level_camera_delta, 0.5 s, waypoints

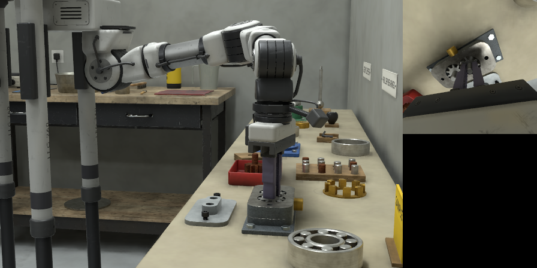R 121 253 982, 0 100 0, -44 0 -90, 13. Base. Camera 1167, 0 16 99, 100 0 0

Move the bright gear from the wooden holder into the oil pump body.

R500501500500500500517 B500500500
